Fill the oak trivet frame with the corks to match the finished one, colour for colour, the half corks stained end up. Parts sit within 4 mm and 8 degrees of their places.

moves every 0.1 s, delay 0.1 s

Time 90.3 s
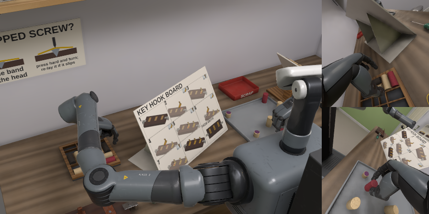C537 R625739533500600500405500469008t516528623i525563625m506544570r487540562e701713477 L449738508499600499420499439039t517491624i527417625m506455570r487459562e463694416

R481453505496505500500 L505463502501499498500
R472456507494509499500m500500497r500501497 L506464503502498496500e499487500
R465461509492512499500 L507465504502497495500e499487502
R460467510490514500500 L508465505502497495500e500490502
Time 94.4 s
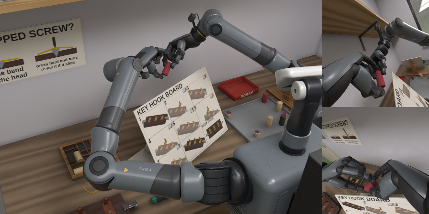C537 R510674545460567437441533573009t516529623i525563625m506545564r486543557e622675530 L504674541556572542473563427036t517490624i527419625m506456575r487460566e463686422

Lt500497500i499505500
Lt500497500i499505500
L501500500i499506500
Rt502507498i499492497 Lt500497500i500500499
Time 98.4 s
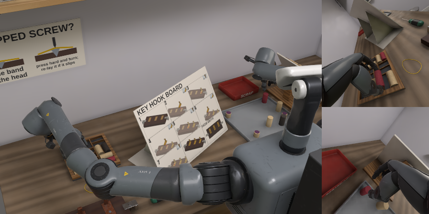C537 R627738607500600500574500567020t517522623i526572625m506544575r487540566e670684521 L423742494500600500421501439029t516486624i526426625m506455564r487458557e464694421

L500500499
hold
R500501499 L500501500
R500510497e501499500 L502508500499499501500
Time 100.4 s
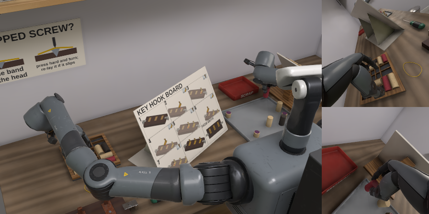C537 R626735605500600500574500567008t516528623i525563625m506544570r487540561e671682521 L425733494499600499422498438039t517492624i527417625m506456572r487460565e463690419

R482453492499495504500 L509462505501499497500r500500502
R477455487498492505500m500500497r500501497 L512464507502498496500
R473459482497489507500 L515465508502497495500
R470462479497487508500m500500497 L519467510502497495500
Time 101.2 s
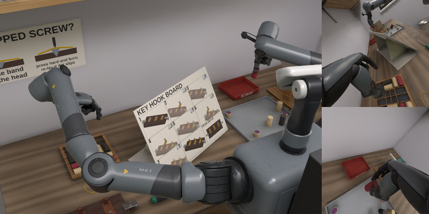C537 R602701588481598491548518586009t516528623i525562625m506544564r487542557e673671519 L440703503512599506427513433038t517491624i527417625m506456574r487460567e463683418

R462474476496486510500 L525473514503497494500
R460476477496486510500 L525474515503497493500
R458477478497486510500 L525475515503497493500
R457478480497486510500 L526476515503496493500
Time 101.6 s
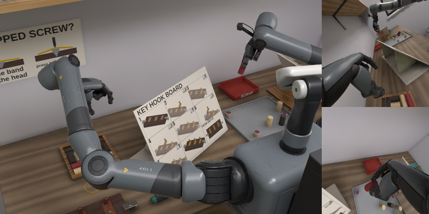C537 R587691579471594482528527592009t517528623i525562625m506545564r486542557e670670520 L450693509520597511431521431038t517491624i527417625m506456574r487460567e463682418

R456479480497486510500 L526476514503496492500
R455481481497486510500 L526475514504496492500
R454483483497486510500 L527476514504496492500e500496499
R453484485497486510500 L527477514504495491500
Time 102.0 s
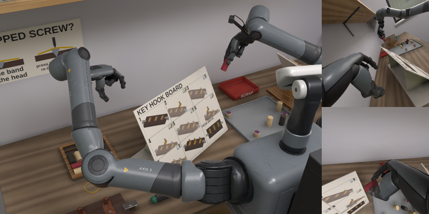C537 R564681569462587469501534594009t517528623i525562625m506545564r486542557e659670526 L463681517531594518439533428038t517491624i527417625m506456574r487460567e463681419

R452485485497486510500 L527477513505495491500
R452486485497486510500e470499508 L527477513505495490500
R451487486497486510500e470499506 L527477514505494490500
R451489486497486510500 L528479514505494489500
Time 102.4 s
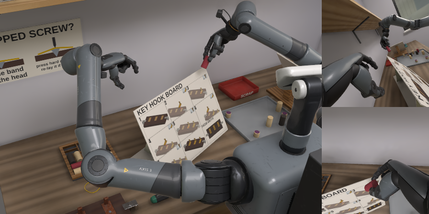C537 R543675562459580456476537590009t517528623i525562625m506545564r486542557e645670529 L475671523542587527451546426038t517491624i527417625m506456574r487460567e463681419

R451491485497486510500 L529482514506494489500
R451493482497485510500 L531487516506494489500
R452495480497486511500 L532491517505495489500e500503499
R458499479498487510500 L529497516504496491500
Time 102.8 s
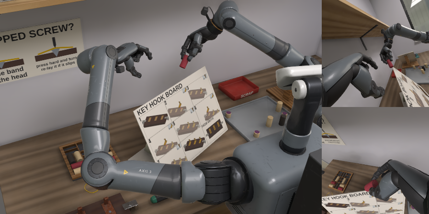C537 R522671553459571443451535580009t517528623i525562625m506545564r486542557e630672531 L489664531552577537466559427038t517491624i527417625m506456574r487460567e463682418

R466503480498489508500 L525502514503496493500
R477506483499494505500 L519506511502498496500
R486506487 L512506508
R493504493500500501500 L506504504
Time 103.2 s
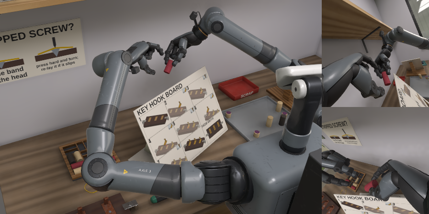C537 R511673545460567438440532574009t517528623i525562625m506545564r486542557e623675530 L497666536556572541472563427038t517491624i527417625m506456574r487460567e463684419

hold
hold
R501500500
L501501500
L507508506500499500500
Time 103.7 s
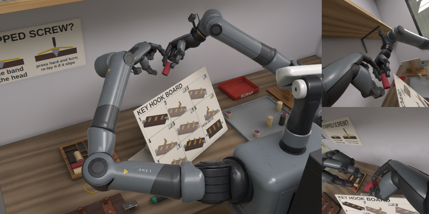C537 R510674545460567438440532573009t517528623i525562625m506545564r486542557e622675530 L498667536556572541472563427038t517491624i527417625m506456574r487460567e463684419

L513516511
L515517512
L512515510t500498500i500502500
L508509505t500496500i500505500
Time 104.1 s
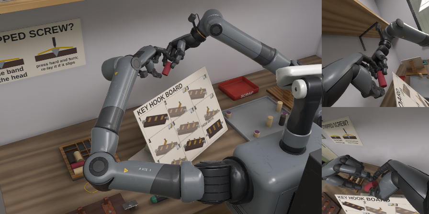C537 R510674545459567438440532573009t517528623i525562625m506545564r486542557e623675530 L503673541555572541472563427038t517491624i527417625m506456574r487460567e464687422

L504505502
Lt500497500i500505500
Lt500497500i500505500
Lt500497500i500506500
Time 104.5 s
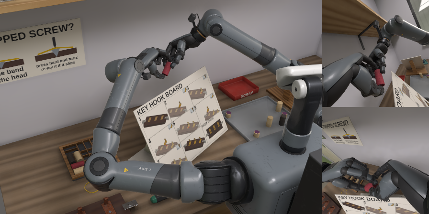C537 R510674545459567438440532573009t517528623i525562625m506545564r486542557e623675530 L504675542555572542473563427032t517487624i526422625m506456574r487460567e464688422

Rt501507498i499493498 Lt500497500i500500499
R500499499t501502499i500498499 L499499499t500499500i500502500
R499498499t500499500i500501500 L499498499t500496500i499507499r500500499
R499496500t500499500i500501500 L498497498t500492499i499511498m500500497r500500497
R501495501t500498500i500502500 L497497498t501490499i499512498
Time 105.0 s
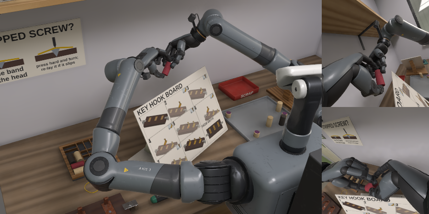C537 R510673545460567438440532573011t517527623i525564625m506545564r486542557e622675530 L504674541555572542473563427029t517486624i526424625m506456574r487460566e464687422

R507493505t500498500i500502500 L494495496499500500500i499510498m500500497r500500497
R514492510501499499500t500496500i500506500m500500502r500499502 L489492494499500501500t502489499i499511499m500500497r500500497
R527493512504498498500i500506500m500499505r500499505 L481493491499501504500m500500497r500500497e499493496
R538497512508497497500i500504500m500500506r500499505e528495502 L474497489499503508500i499511498m500500497r500500497e500493496
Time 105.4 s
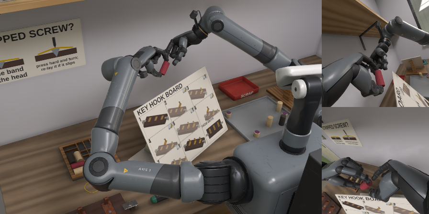C537 R513671547460567438440532573015t517524623i525567625m506545564r487542557e623674530 L501672540555573541472562427028t516485624i526425625m506456570r487460562e463686421

R545502511509497496500m500500506r500499506 L471505490499504511500e500497500
R549506510510496495500m500500506r500499505 L470514491498504512500m500500497r500499497e500499500
R550512508510496495500 L470521493498504512500
R549513507510496495500r500500502 L471523494498504511500
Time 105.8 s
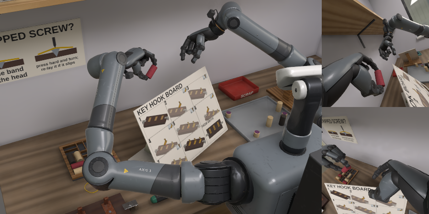C537 R534672553468579447438525575019t517522623i526571625m506544573r487540565e642674530 L487676535544582536458555427028t516486624i526426625m506456566r487459558e463685420

R549515506509496495500m500500501 L473525494498504511500i499510498m500500497r500499499
R549515505509496495500 L474525494498504511500
R548518504509496495500 L474526494499504511500
R548519503509496495500 L474526495499504511500e500499499
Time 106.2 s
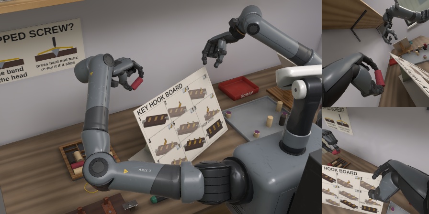C537 R553678556475586457436519575019t517522623i526571625m506544574r487540566e656677528 L476685532534588532447546429028t516485624i526426625m506456564r487458557e463686421

R547520503509497495500 L473526495498503511500e500498500
R546522503509497495500e541497476 L473526495498503512500
R546523502509496495500 L474526495498504512500
R545524502509496495500 L474526495498504512500
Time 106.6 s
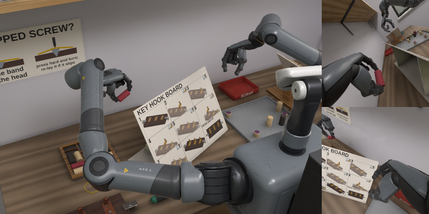C537 R576689558484594470433512573019t517522623i526571625m506544574r487540566e679676515 L462699529518594528435533431028t516485624i526426625m506456563r487458557e463686422

R544527502509497495500 L474527496498504512500
R543528502509497496500 L474527496498504512500
R542530501508497496500 L475528496499504511500
R541531500508497496500 L477530496499503511500
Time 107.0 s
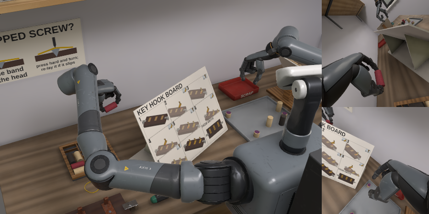C537 R596701559491598483430506571019t517522623i526571625m506544574r487540566e693667498 L450711527503597525426519435028t516485624i526426625m506456563r487458557e464688424

R539533500508497496500 L480532497499503510500
R537536501508497496500 L483534498499503509500
R533540502508497496500 L487536498499502507500
R529542502507498496500 L490537499499501505500
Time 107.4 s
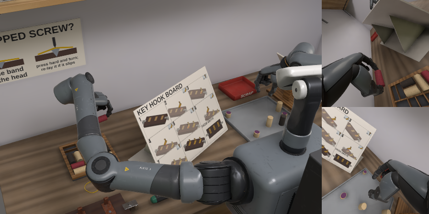C537 R611714560496600493427502569019t517522623i526571625m506544574r487540566e693651485 L442723526492597524422509438028t516485624i526426625m506456563r487458557e464691425

R523541501504499498500 L493534500499501503500
R515537500502499499500 L496530500
R508529500 L499522500
R504521500 L499515499
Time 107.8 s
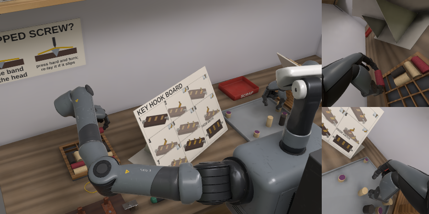C537 R621732561500600500426500567019t517522623i526571625m506544574r487540566e692647482 L439738525488597523421504439028t516485624i526426625m506456563r487458557e465696426

R501510500 L500507499
R500503499 Lt503488499m500499500r500499499
L500500500
Le499495500
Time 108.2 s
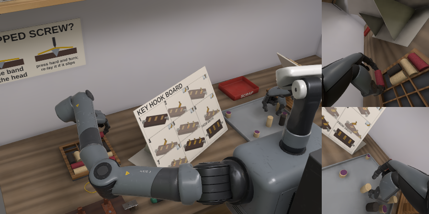C537 R622738560500600500426500567019t517522623i526571625m506544574r487540566e693649484 L439742525488597523421504439029t517485624i526426625m506455563r486457557e466698426

hold
hold
R500511501 L501507501500500501500
R499521502 L502515502500501502500
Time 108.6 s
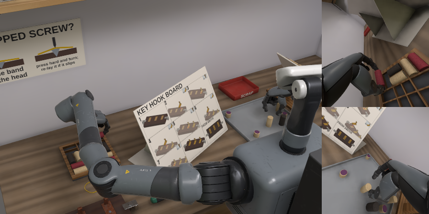C537 R622738561500600500426500567019t517522623i526571625m506544574r487540566e693651485 L439742525488597523421504439029t517485624i526425625m506455563r486457556e466697426

R500523502 L502517503
R500518501t500501500i500498500 L501514502
R500511500t500503500i499496500 L501509500
R500505500 L500505499t501492499i499508499
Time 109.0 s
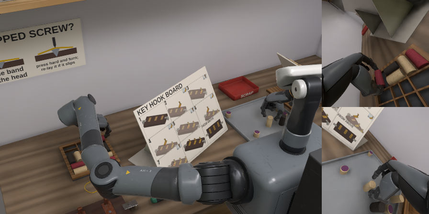C537 R621747561500600499426500567018t517523623i526570625m506544574r487540566e695657488 L439749526487597522420503440029t517485624i526425625m506455563r486457556e466700426

R500501500t500503500i499496500 L500503500t501497500i500503500
Rt500503501i499496500 L500503500t500501500i500499500
Ri499495500 Lt500501500i500499500
Rt500504500i499495500 L500499500t500502500i500498500
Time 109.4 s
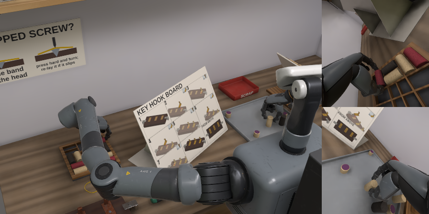C537 R621748561500600500426500567013t517526623i525565625m506544574r487540566e695657488 L439750526487597522420503440030t517486624i526424625m506455563r486457556e466700427

Rt500501500i500499500 L500493500t500502500i500498500
R500498500t501505499i500496499 L500486500t500505500i501494500m500501502r500501502
R500491500t501509498i499492497m500500497r500500497 L500477500i501494500m500501505r500501505
R500481500t501511497i499490496 L500471500t500502500m500500506r500501505
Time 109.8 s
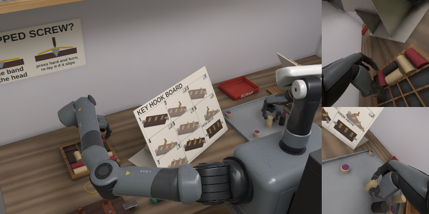C537 R621747561500600500426500567011t516527624i525563625m506544574r487540566e695657488 L439748526487597523420503440035t517489624i526421625m506455564r486457557e466699426

R499468499m500500497r500500497 L501466499m500500506r500501505
R497459499t502511497i499490497m500500497r500500497 L502464499m500500506r500501505
R490454499499501500500m500500497r500500497 L504463500500500499500m500501505r500501504
R483453499497501501500m500500497r500500497 L506463500500499497500r500501503
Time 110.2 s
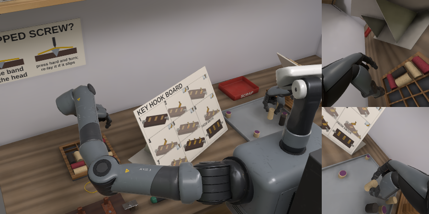C537 R620732561500600500426500567009t516529623i525563625m506544570r487540562e692647483 L440732526487596523420503440039t517491624i527417625m506456572r487459564e465693426

R477455500495501502500 L508465501500498495500e498485501
R471458500493502503500i499489497m500500497r500501497 L510465501500498494500
R466462500492503504500 L513466501501498493500
R464465500492503504500m500500497e502548538 L515467501501497492500
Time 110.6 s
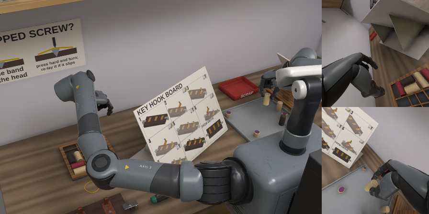C537 R609713560497600492428503569008t516529623i525563625m506544566r487541558e694656488 L444716526493597523422509438038t517491624i527417625m506457574r487460566e464688426

R462468499491503504500t503510498r500501499e493554545 L517469501501497490500
R460470498491503504500e481545546 L520470501502497489500
R458472499491503504500 L521472501502496489500
R456472498492503504500 L521473501502496488500
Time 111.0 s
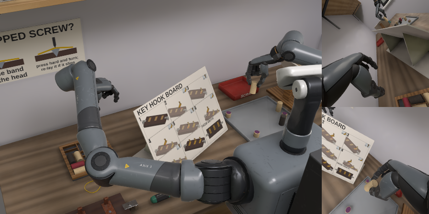C537 R592699560490597480431508572009t516528623i525563625m506544564r487542557e687675508 L453702527506597525428522435038t517491624i527417625m506457574r487460566e464685424

R455474497491503504500 L522473501502496488500
R455476497491503504500 L523473502501497489500
R455478497491504505500 L523473502501497489500
R455479497491504505500 L523473502502496488500
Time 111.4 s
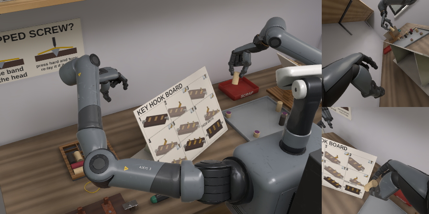C537 R572688558483593467433514573009t516528623i525563625m506544564r487542557e669679522 L463690528521594528436535431038t517491624i527417625m506457574r487460566e463684422

R454480496491503505500 L523473502502496489500
R453481496491503505500 L523473502502497489500e499495496
R453483496491504505500 L523473503502497489500
R453484495491504505500 L523473503502496489500
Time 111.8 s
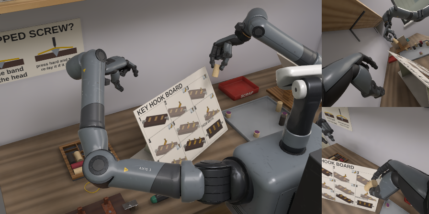C537 R552679556475586455436520574009t516528623i525563625m506544564r487542557e651678529 L473679529534588532447547429038t517491624i527417625m506457574r487460566e463683421

R452486494491504505500 L524474503502496489500
R452488493491504505500e463491504 L525476504501496489500
R452490491491504505500 L527480505502496488500
R453493490491504505500 L528485506502496488500
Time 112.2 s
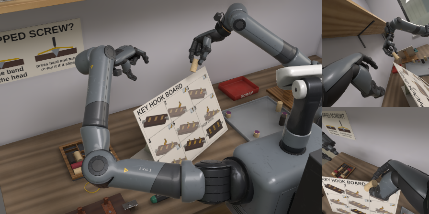C537 R531673552467577445439527574009t516528623i525563625m506544564r487542557e634675531 L485667532546581537460556427038t517491624i527417625m506457574r487460566e463682419

R457498489491504505500 L526494507502497489500
R463502488492503504500 L523501508502497492500e500502497
R475505489496502503500 L518506508501498495500
R485507491 L512506505
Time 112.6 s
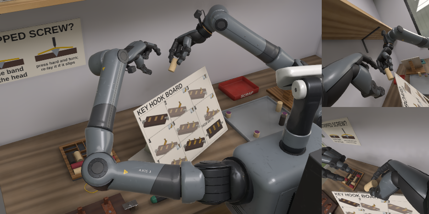C537 R514672548461568438440533573009t516528623i525563625m506544564r487542557e624675530 L494665535554573541471562427038t517491624i527417625m506457574r487460566e463683418

R494505494 L506505503
hold
hold
hold
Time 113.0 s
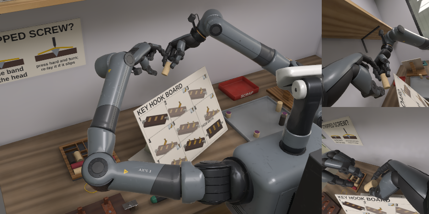C537 R510674545460567438440532573009t516528623i525563625m506544564r487542557e622676530 L498667536555572542472563427038t517491624i527417625m506457574r487460566e463684419

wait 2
L508508505
L514515510
R500500500499500500500 L515517511
L513514509t500499500i500502500
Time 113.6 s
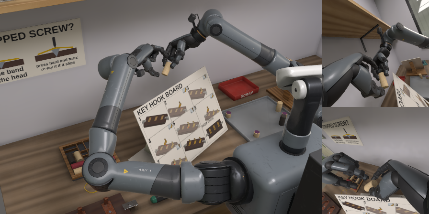C537 R510674545460567438440532573009t516528623i525563625m506544564r487542557e622676530 L500670538555572542472563428038t517491624i527417625m506457574r487460566e463685420

L508509506t500497500i500504500
L504504502i500504500
L501501500t500497500i500505500
L500501500t500497500i500505500
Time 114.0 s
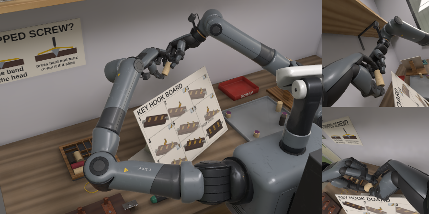C537 R510674545460567437440533573009t516528623i525563625m506544564r487542557e622676530 L504674541556572542472563428034t517489624i527420625m506457574r487460566e463687422

Lt500497500i500505500
Rt502508498i499491497m500501499 L500500500t500497500i500501500
R500499500t501503499i500497499m500500499 L499499499t500496500
R499497500t500499500i500501500m500499500 L499498499t500499500i500503500
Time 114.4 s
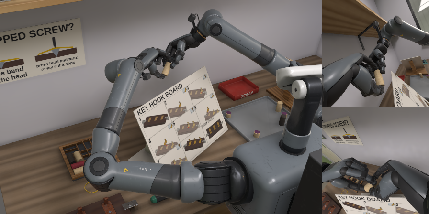C537 R510674545460567437440533573009t516528623i525563625m506544564r487542557e622676530 L504675541555572542472563428030t517486624i526423625m506457574r487460566e464687422

R499496500t500499500i500501500m500499501 L498497498t500496500i499508499m500500499r500500499
R501496500t500498500i500502500 L497496498t500493499i499512498m500500497r500500497
R508494504501499500500t500498500i500502500 L493494496t501490499i499512498
R516492507502498500500t500495500i500506500m500500502r500499501 L487492493500500501500t501488499i499512498m500500497r500500497
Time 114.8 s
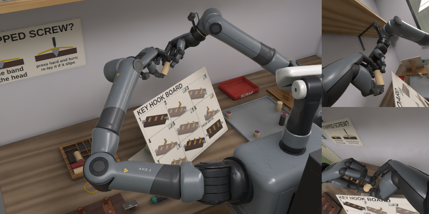C537 R510672545460567437440533573012t516526623i525565625m506544564r487542557e622675530 L503673540555572542472563428028t516486624i526426625m506456572r487460564e463687421

R527493507505494501500i501507500m500500506r500499505 L479494489500501505500m500500497r500500497e499495493
R538498505508489501500i500505500m500500506r500499505 L471496487501502509500m500500497r500500497e499494493
R546504502509486501500i500501500m500500506r500499506 L465501486501502511500t503488499m500500497r500500497e499494492
R549511500510485500500m500500505r500499505 L462506486501502512500
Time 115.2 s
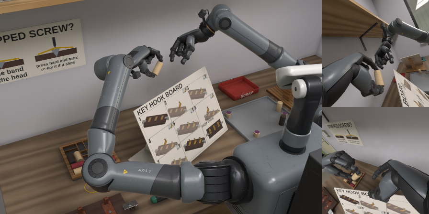C537 R521670548464571439434527570020t516522623i526572625m506543569r487541561e629676531 L494671536551575542467562428028t515485624i526426625m506456569r487460561e463685419

R549515497510485500500t501500500 L461509486501502513500m500500497r500499497
R549518495510485501500r500500502 L462512487500503513500
R549520494510486501500 L463515488500503513500
R549521494509486500500e542510489 L463516488501502513500t502488498m500499498r500499499
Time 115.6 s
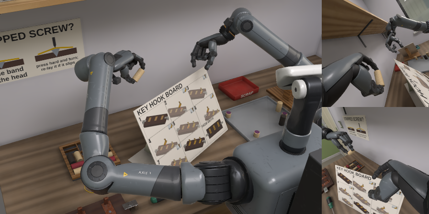C537 R542677547476579444420516557020t517521623i526571625m506543574r487540566e646682530 L477675530537583541454555430028t516486624i526426625m506456566r487459558e463684416

R548522494509486500500 L463518488501502513500e500497495
R548521493509486500500 L464519489500502513500
R548521492509486500500 L465521490500502512500
R548522492509485500500 L466523490501502512500
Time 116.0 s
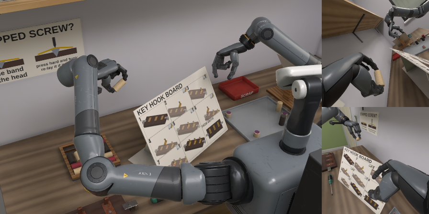C537 R564686545485587453410507542020t517521623i526571625m506543574r487540566e665687524 L461683525522589541442546433028t517485623i526426625m506455564r487458557e463684415

R548521492509485500500 L466524490501502512500
R549520491509486501500 L467525490500502512500
R549520490510486501500 L468525490501502512500
R549520490510485500500 L469527490501502511500e500502497
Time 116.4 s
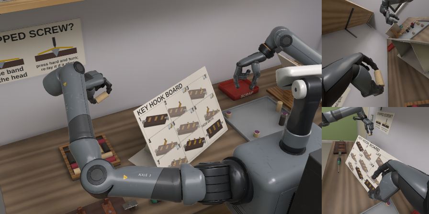C537 R588697541493593465402501521020t517521623i526571625m506543574r487540566e685689510 L443695520506591541431534436028t517485623i526426625m506455564r487458557e463687414

R549520490509485500500 L470529491500502511500
R549520490509486500500e525513467 L471530492500501511500
R549521490509486500500 L473532493501501511500
R549523490509486500500 L474533493501502510500
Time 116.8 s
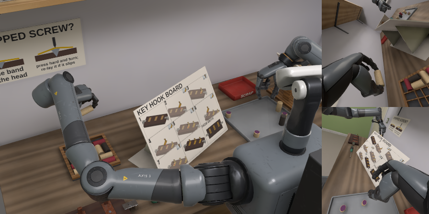C537 R609705538498598479400498500020t517521623i526571625m506543574r487540566e696695495 L430708516492590542425523438028t517485623i526426625m506455564r487458557e463689413

R547526490509486500500 L475534493501502510500
R545529491509486500500 L478537494500501509500
R541534492509487500500 L481539494500501508500
R536539492508488500500 L484539495501501507500
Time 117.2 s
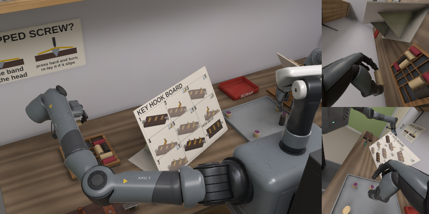C537 R626715535500600491402498481020t517521623i526571625m506543574r487540566e700706485 L420721513482588543421514440028t517485623i526426625m506455564r487458557e463693414

R527540494505492500500 L488537497e502510501
R518537496502496499500 L492532498500500502500
R510530498 L496524500
R505522499 L499518500
